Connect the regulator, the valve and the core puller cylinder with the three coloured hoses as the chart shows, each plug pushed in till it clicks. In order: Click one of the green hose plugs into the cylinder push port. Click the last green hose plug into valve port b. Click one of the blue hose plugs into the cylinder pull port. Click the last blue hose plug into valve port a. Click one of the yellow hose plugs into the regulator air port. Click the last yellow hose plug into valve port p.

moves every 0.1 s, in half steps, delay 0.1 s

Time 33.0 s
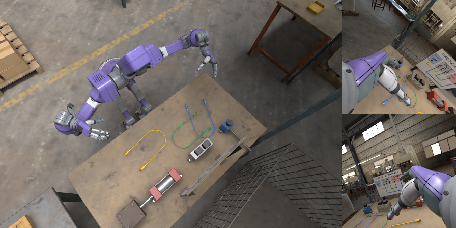C566 R429757344589541522540457419096t515488623i521606624m504606625r487607622e365822365 L574761439470546416407467516096t515512623i521394624m504394625r487393622e547790528

hold
R500496500 L500496500
R499486501e499486501 L499486501e501488499
R499472501e497474503 L499472501e500476500
R499460501e497460503 L499458501e501464496
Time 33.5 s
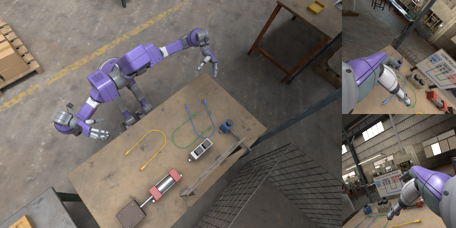C566 R429754344589540522540457419096t515488623i521606624m504606625r487607622e364819365 L573758439470545416407467516096t515512623i521394624m504394625r487393622e547788527

R499452501499500499500e494452503 L500450500499500499500e509466484
R499440501e492440500 L500438500e514464473
R500444500e493444502 L500444500e512462478
R500450500e496450502 L500450500e505458488
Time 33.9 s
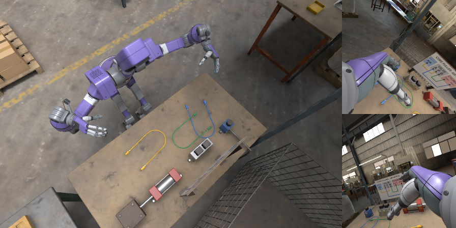C566 R429743344589540522540456419096t515488623i521606624m504606625r487607622e363808365 L573747440470545416407468516096t515512623i521394624m504394625r487393622e549781523

R499452501e497452503 L500454500e501458493
R499454501e497454503 L499452501e500456497
R500456500e497456503 L499456501e500458497
R500458500e499458504 L500458500e499460499
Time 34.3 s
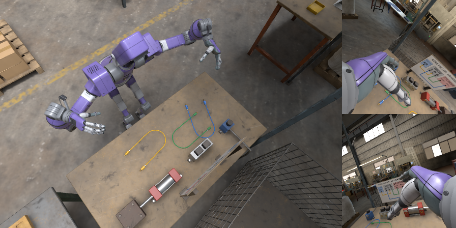C566 R429733345589540522540456419096t515488623i521606624m504606625r487607622e362799366 L573737440470545416407468516096t515512623i521394624m504394625r487393622e549772522

R500456500e499456504 L500456500e499458499
R500458500e500458506 L500456500e497458500
R499454501e497454506 L499454501e497454500
R500456500e496454507 L500456500e496456499
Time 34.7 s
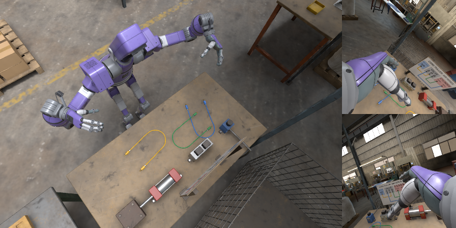C566 R428724345589540522540456419096t515488623i521606624m504606625r487607622e362789367 L573728440470545416407468516096t515512623i521394624m504394625r487393622e549763522

R501460499e495456509 L501460499e496458499
R501466499e498462511 L503466497e493460502
R503480497e501474514 L501480496501500501500e489466512
R504494496501500501500e500486511 L503494497
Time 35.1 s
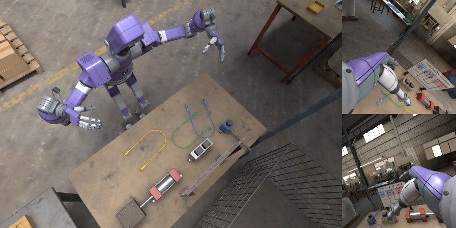C566 R429717344589540522540456419096t515488623i521606624m504606625r487607622e361782369 L573721440470545416407468516096t515512623i521394624m504394625r487393622e547754522

L503506497
R501502499 L501504499
hold
hold
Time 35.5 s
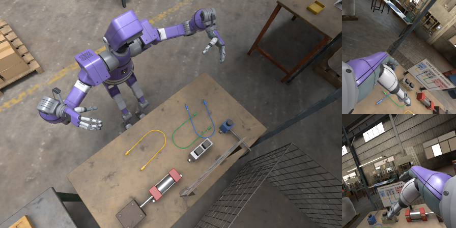C566 R429718344589541522540457419096t515488623i521606624m504606625r487607622e361781370 L574722439470545416407467516096t515512623i521394624m504394625r487393622e547754524

hold
Ri499500500m500496500
Ri497500500m500476497r500484501
Ri496500500m501449480r500456492
Ri495500500m502445456r502438465
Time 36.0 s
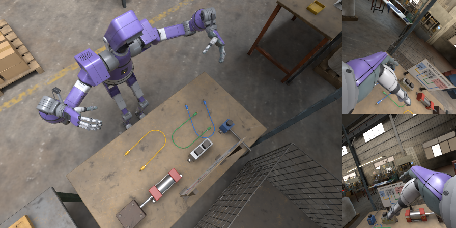C566 R429718344589540522540457419095t515488623i519606624m504590624r487597623e361781370 L574722439470545416407467516096t515512623i521394624m504394625r487393622e547754524

Rm502466457r503452448
Rm501488473r502478457
hold
Rm500499495r500499494
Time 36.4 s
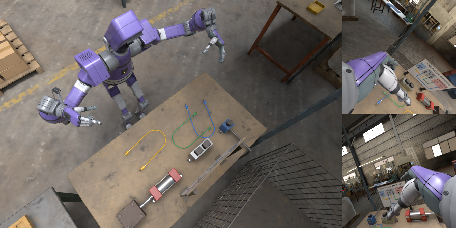C566 R429718344589540522540457419072t515488623i515605624m506544579r490539571e361781370 L574722439470545416407467516096t515512623i521394624m504394625r487393622e547754524

Rr500501496
hold
hold
hold
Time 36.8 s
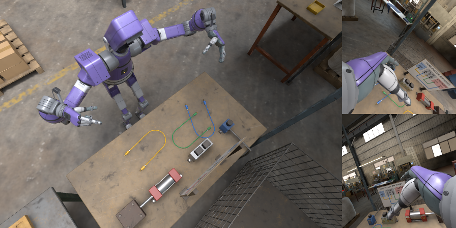C566 R429718344589540522540457419072t515488623i515605624m506544575r490540566e361781370 L574722439470545416407467516096t515512623i521394624m504394625r487393622e547754524

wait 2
R501498501503498497500
R507494504510494493500
R514488508521488484500
R522480512532480475500e508510500
R526470513545472466500e510512501
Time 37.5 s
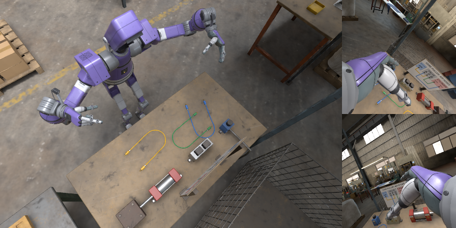C566 R431716345590531531542462418072t515488623i515605624m506544575r490540566e363783369 L574722439470545416407467516096t515512623i521394624m504394625r487393622e547754524

R526462510559466459500e514516499 Le504504493
R521454503573460453500e523522499
R517450491589452448500e528528499
R507448471603446445500e530530500 L500498500500500500500
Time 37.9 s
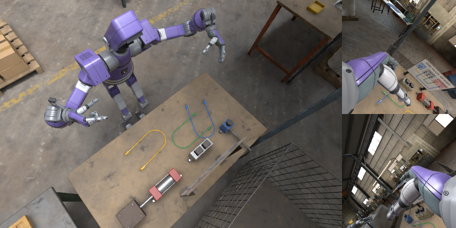C566 R435707348583492554552481417072t515488623i515605624m506544575r490540566e365785369 L574722439470545416407467516096t515512623i521394624m504394625r487393622e547754523

R501456443617438442500e534532501 L500500500
R498470411628432441500e535534503
R504496378641424439500e540534504
R515534351649418439500e543536507
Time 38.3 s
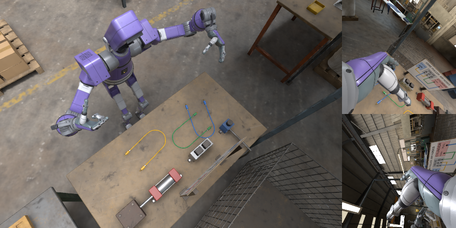C566 R434694333533414537587513452072t515488623i515605624m506544575r490540566e374793369 L574721439470545416407467516096t515512623i521394624m504394625r487393622e547754522

R536578334656416440500
R564630330663414438500
R593680346666418438500
R624728375674422438500
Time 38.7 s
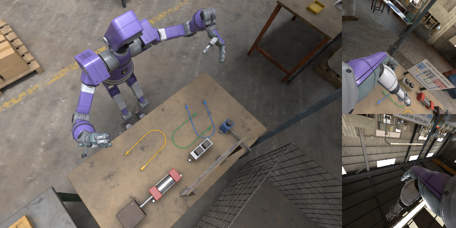C566 R441713297497419441598485516072t515488623i515605624m506544575r490540566e384799371 L574721439470545416407467516096t515512623i521394624m504394625r487393622e547754523

R647758423675430441500
R641742477655448456500
R606686508619474480500e521500495
R566636520592494501500e508484483
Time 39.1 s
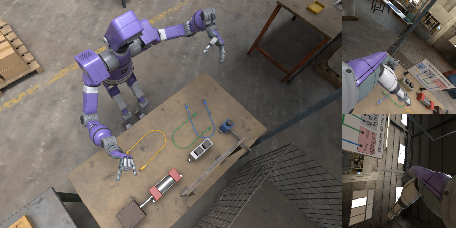C566 R470766282521517404574433505072t515488623i515605624m506544575r490540566e392804373 L574722439470545416407467516096t515512623i521394624m504394625r487393622e547754523

R538608524574504511500e505478480
R527598530566508512500e505480483
R515588533557512512500e505482483
R504578534550516514500e505484486
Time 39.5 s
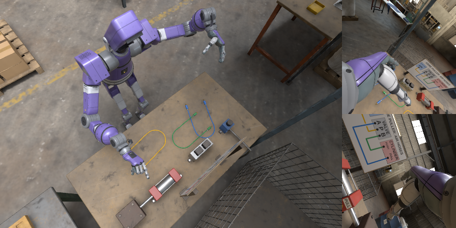C566 R478790288516563424577443469072t515488623i515605624m506544575r490540566e394800369 L574721439470545416407467516096t515512623i521394624m504394625r487393622e547754523

R497568533544516514500e507486487
R494554530536514511500e507488490
R491546527529514510500e504492493
R491532522522512509500e504492493
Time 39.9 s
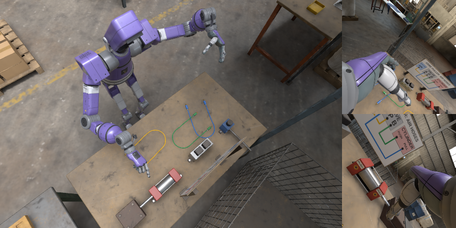C566 R477804295503583444576462447072t515488623i515605624m506544575r490540566e395798367 L574722439470545416407467516096t515512623i521394624m504394625r487393622e547754522

R492522514516508506500e503494494
R495514509510506504500e503496497
hold
hold
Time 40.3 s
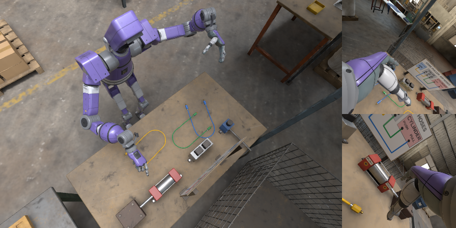C566 R475809298496588453574471439072t515488623i515605624m506544575r490540566e395797367 L574721439470545416407467516096t515512623i521394624m504394625r487393622e547754522

hold
hold
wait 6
R499522501506500505500t500502501i500494502
R497544503512500511500t500507502i500487502
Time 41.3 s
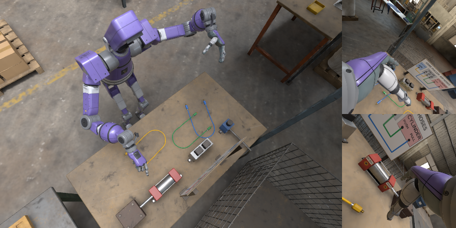C566 R475810298495589454574472439071t515488623i515604624m506544575r490540566e395797367 L574721439470545416407467516096t515512623i521394624m504394625r487393622e547754523

R496570507518502516500t500512501i500484501
R495582509521502519500t500513501i500488500
R495590509521502519500i500490500
R495584506519502518500i500489500
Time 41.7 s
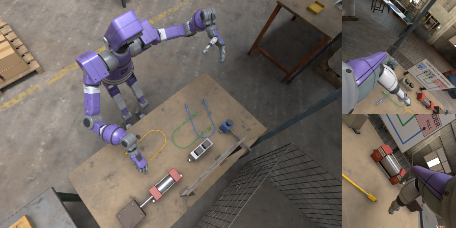C566 R473826300484593467576490435048t515502625i515587626m506544575r490540566e399799367 L574722439470545416407467516096t515512623i521394624m504394625r487393622e547754523

R497570506516502512500t500506499i500490500
R497548503509502508500t500509500i500496500
R499526501t500510500i500498500
Rt500499500i500498500
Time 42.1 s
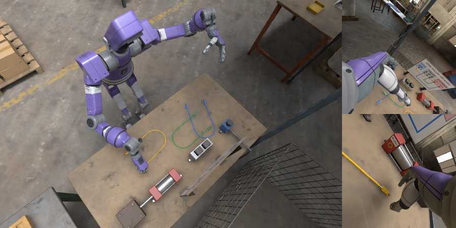C566 R473837301477594474575500434037t515509625i515578626m506544575r490540566e402800368 L574721439470545416407467516096t515512623i521394624m504394625r487393622e547754523

Rt500510499i501485498m500500498r500500499
Rt500500499i500499500m500500499r501500500
Rt500504500i500503500
R500500500t500501500i499500500m500500501r500500501
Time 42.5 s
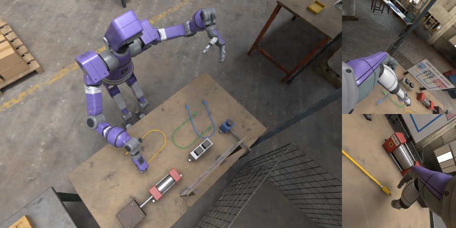C566 R473837301477594474575500434030t515514624i515574625m506544573r491540566e402800368 L574721439470545416407467516096t515512623i521394624m504394625r487393622e547754523

R504508504501500499500t500508500
R509518508501498499500t500511500i500495500
R513528512t500505500i500496500
R515534514t500504500
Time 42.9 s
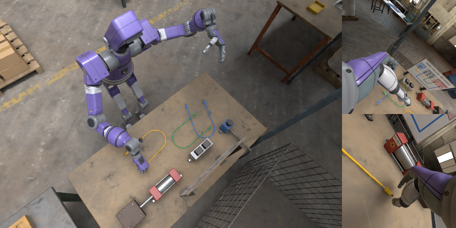C566 R474840303478594474576500434019t515523624i515570625m506544574r490540566e403801369 L574721439470545416407467516096t515512623i521394624m504394625r487393622e547754523

R513534512t500503499i500497499r500500499
R507526507t501514497i502487497m500500498r500500498
R504520504t499500500i500501500m500500501r500500499
R501514501t501508498i501492498m500500499r500500499
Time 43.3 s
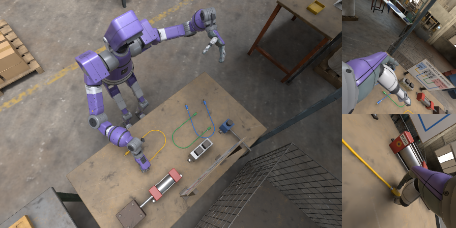C566 R476846304478594474576500435007t516531623i516562624m506544573r490540565e405803371 L574721439470545416407467516096t515512623i521394624m504394625r487393622e547754523

Rt500495502i499506502m500500501r500500501
Rt500496501
Rt500494502i498507502m500500501
Rt500495501i498506501
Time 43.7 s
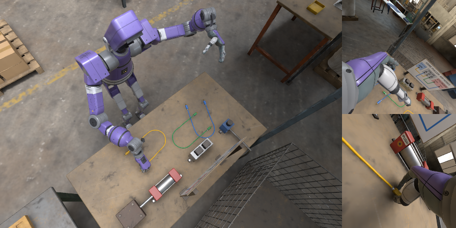C566 R476846304478594474576500435012t515527624i516565625m506543574r490540566e405803371 L574721439470545416407467516096t515512623i521394624m504394625r487393622e547754523

Rt500501501i499500501
R497502500t500505500i500495500
R497500500i501494500
R497500500t501506500i501492500
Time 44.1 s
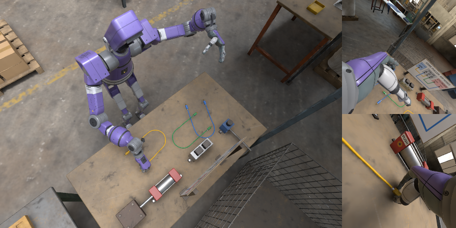C566 R476846304478594474576500435009t515530624i515564626m506544574r490540566e405803371 L574722439470545416407467516096t515512623i521394624m504394625r487393622e547754523

Rt501505500i501493500
Rt500504500i501493500
Rt500506498i501491497
Rt502519493i504479491m500500497r500500498
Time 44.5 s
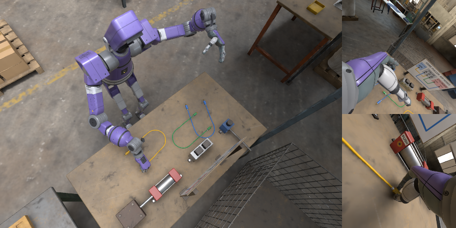C566 R476846304478594474576500435004t515533625i515560627m506544574r490540566e404803371 L574721439470545416407467516096t515512623i521394624m504394625r487393622e547754523

R499500499t504531486i506469484r500500497
R487490493t503527488i505474488m500500497
R470480486t503523491i503478490m500500497r500500497
R445474474500502500500t502515495i502485494m500500497r500500497
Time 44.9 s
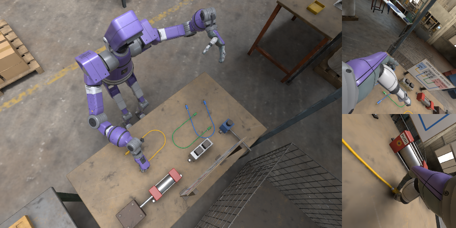C566 R473844303478594474576500434002t515534624i516558626m506544571r490540563e402803371 L574722439470545416407467516096t515512623i521394624m504394625r487393622e547754523

R424476465500504500500t502516495m500500497
R408486458500508500500m500500497r500500497
R401494454500510500500m500500497
R399500453500510500500
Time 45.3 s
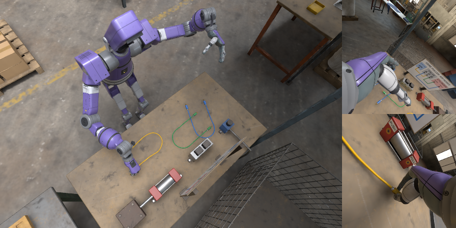C566 R455841295477594475572500431003t515533624i516559625m506544567r490540559e390800369 L574721439470545416407467516096t515512623i521394624m504394625r487393622e547754523

R398500452500512500500m500500497r500501498e440474494
R396500453500512500500
R398500452500512500500
R395500452500512500500t503516494m500501498r500501499
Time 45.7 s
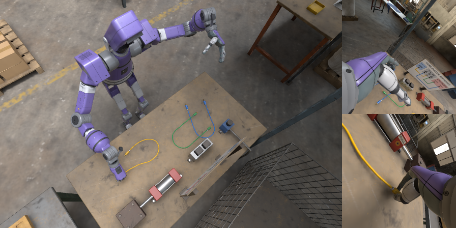C566 R434841286475594477566500425003t515533624i516559625m506544564r490541557e379795369 L574721439470545416407467516096t515512623i521394624m504394625r487393622e547754522

R402500456500510500500
R411502458500510500500r500501499
R422506463500508500500t502516495r500501499
R435510470
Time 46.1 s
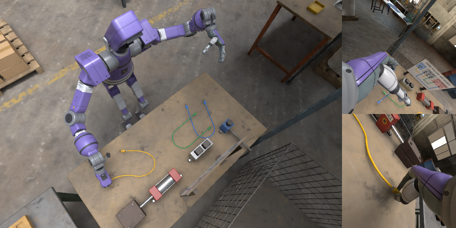C566 R415842277473594479561500421003t516534624i516559626m506545563r490543556e373791368 L574721439470545416407467516096t515512623i521394624m504394625r487393622e547754522

R448516477
R455520481
R461518483
R477512490
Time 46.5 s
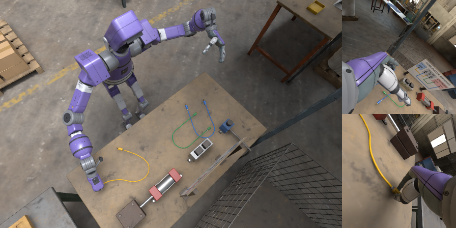C566 R405845273473594480561500421003t516534624i516559625m506545563r490543556e372789368 L574721439470545416407467516096t515512623i521394624m504394625r487393622e547754522

hold
hold
hold
R489498509500510500500
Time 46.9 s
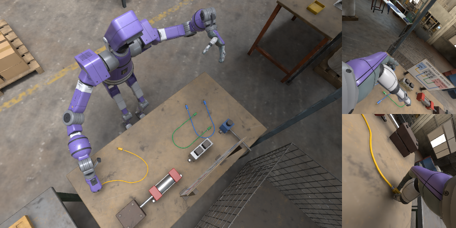C566 R404846273473594479561500421003t516534624i516559625m506545563r490543556e372789368 L574721439470545416407467516096t515512623i521394624m504394625r487393622e547754522

R475494518500520500500
R459492527500530500500t501518494i503482493
R452494534500536500500t501521492i504479491
R449500535500538500500t502524490i505476489
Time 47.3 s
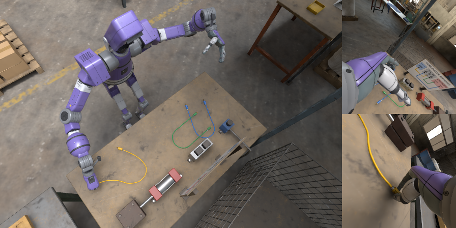C566 R397844278470594485545499410003t516534624i516559625m506545563r490543556e365789372 L574721439470545416407467516096t515512623i521394624m504394625r487393622e547754522

R453506533501534501500t502527488i505473487
R460506526501528501500t503530486i505470485
R470506521500522500500t502523491i504476490
R483504512500514500500t501515495i502484494m500500499r500501499
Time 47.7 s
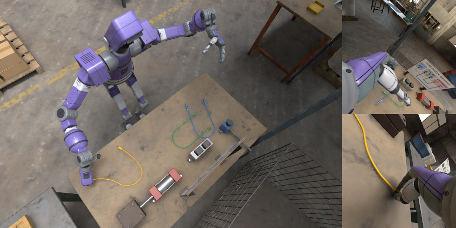C566 R389845284468594491525499403002t515535624i517559626m506545562r490543556e360789376 L574721439470545416407467516096t515512623i521394624m504394625r487393622e547754522

hold
Rt503515495
Rm500500501r500500501
Rt502512497i502488496m500500501r500500501
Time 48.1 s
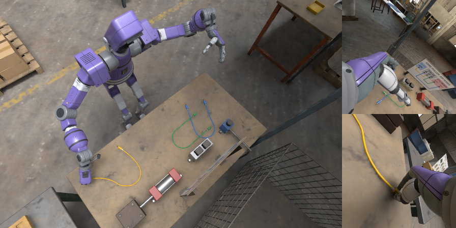C566 R388846285467594492522500403003t515534624i516559626m507545562r490544555e360790376 L574722439470545416407467516096t515512623i521394624m504394625r487393622e547754522

Rt500504499i501496499m500500501r500499500
Rt499500500i500501500m500500499r500500499
Rt499499500i500501500
Rt499498500i499501500
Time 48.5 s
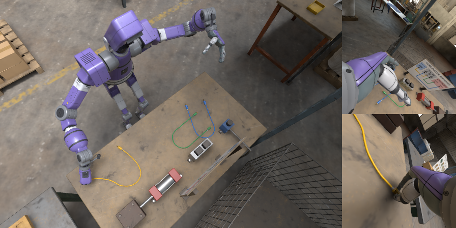C566 R388846285467594492522500403006t515532624i516561626m507545562r490544555e360790376 L574721439470545416407467516096t515512623i521394624m504394625r487393622e547754522

Rt500498500i500502500
Rt500495499i500506499m500500502r500499502
Rt500490500i500511500m500499507r500499505
Rt500486500i499514500m500499506r500499506
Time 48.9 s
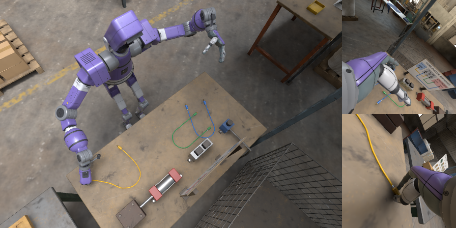C566 R388846285467594492522500403014t515527624i515567625m507544564r490543557e360790376 L574721439470545416407467516096t515512623i521394624m504394625r487393622e547754522

Rm500498508r500499505
Rm500500506r500499505
Rm500500505r500499504
Rm500501503r500498504
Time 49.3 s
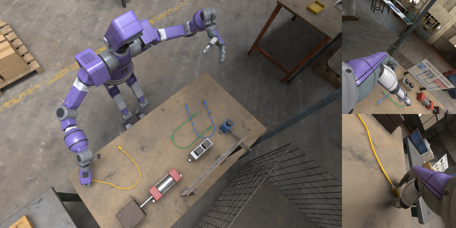C566 R388846285467594492522500403029t515516624i515577626m507543572r490541563e360790376 L574721439470545416407467516096t515512623i521394624m504394625r487393622e547754522

hold
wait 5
R500494500
R500484500
R500468500
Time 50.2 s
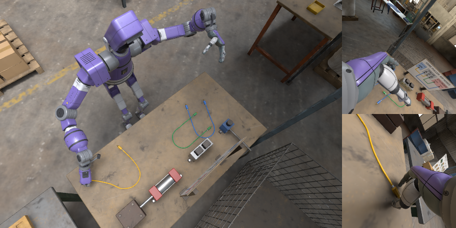C566 R388845285467594492522500403030t515516624i515577626m507544574r490540566e360789376 L574721439470545416407467516096t515512623i521394624m504394625r487393622e547754522

R500458503500498497500
R506450517499494486500
R517454535500490476500
R546452548499486469500
